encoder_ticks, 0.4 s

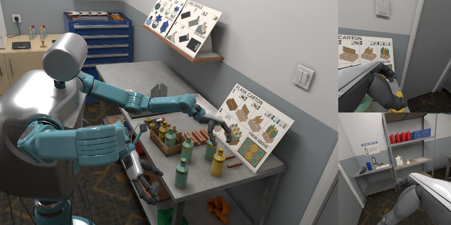R joints 138 41 -129 144 65 -113 -147, 456 -308 221, 77 -15 -61, -19 -98 0, 96, tips 15 -12 123, 21 106 124, 4 106 125. L joints 75 6 -42 62 31 -55 74, 751 8 177, 26 -69 -68, -94 -35 0, 58, tips 15 -10 125, 21 -83 126, 5 -83 125. Torso joints 232. Base. Camera 387 -973 872, 11 86 -49, 99 -8 8
3621,2510,576,3684,2790,760,375,96,15,-12,123,21,106,124,4,106,125,2903,2117,1571,2757,2401,1420,2889,58,15,-10,125,21,-83,126,5,-83,125,232,0,0,2048

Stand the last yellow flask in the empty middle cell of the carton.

3620,2510,575,3684,2790,760,375,96,15,-12,123,21,106,124,4,106,125,2882,2106,1541,2715,2391,1481,2900,43,15,-18,125,21,-74,126,5,-74,126,232,0,0,2048
